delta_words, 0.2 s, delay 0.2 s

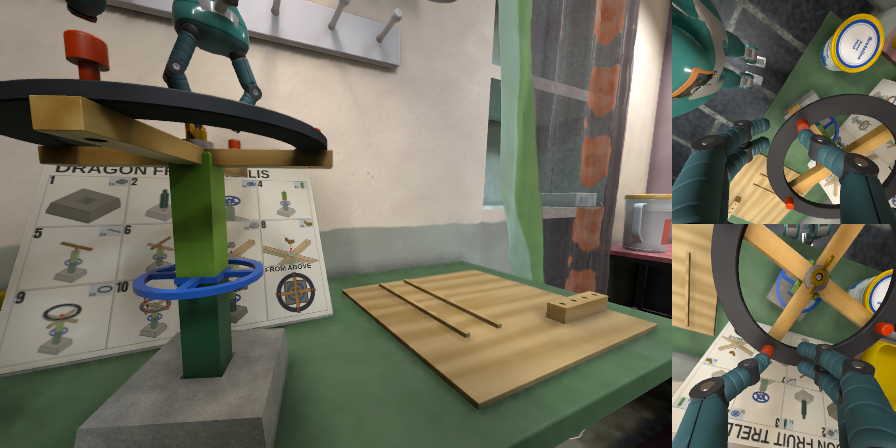R -160 -109 350, -1 100 1, -75 0 -66, 29, tips 0 -24 145, 12 23 147, -12 22 147. L -109 -109 123, 0 100 0, -79 0 62, 30, tips 0 24 146, 12 -23 146, -12 -23 146. Base. Head -40 6. Camera 231, 0 10 99, 100 0 0

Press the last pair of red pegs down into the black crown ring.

R down 3 tipaway 0 open 1t500499501i500500500m500500500 L left 1 down 1 away 1 tipaway 0 open 1t500500500i500500500m500501500 B500500500
